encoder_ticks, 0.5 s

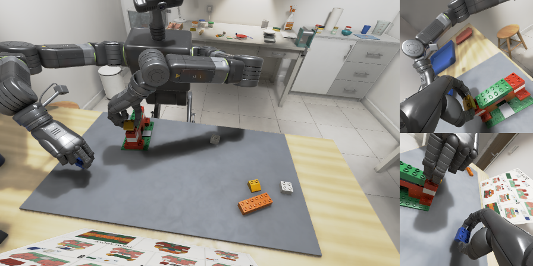R joints 118 41 -100 78 121 -61 -36, 610 -160 72, 0 0 -100, 39 92 0, 27, tips 15 26 124, 24 67 125, 6 68 125, -10 43 56, -22 42 51. L joints 118 23 -87 90 117 -64 -21, 493 -42 127, 0 0 -100, -4 100 0, 27, tips 15 -25 124, 23 -67 125, 7 -67 125, -10 -43 56, -22 -41 51. Torso joints 145. Base. Camera 965 172 525, -74 3 -68, -1 100 5
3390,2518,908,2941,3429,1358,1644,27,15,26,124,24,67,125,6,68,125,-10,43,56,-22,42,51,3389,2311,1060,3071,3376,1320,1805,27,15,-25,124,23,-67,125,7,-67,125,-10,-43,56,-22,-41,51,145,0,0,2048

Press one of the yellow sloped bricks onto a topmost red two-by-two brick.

3390,2518,908,2941,3429,1358,1644,12,16,38,121,23,61,124,6,62,123,-10,43,56,-21,41,51,3383,2314,1056,3076,3367,1329,1811,12,16,-37,121,22,-60,123,6,-62,123,-10,-43,56,-22,-41,51,145,0,0,2048
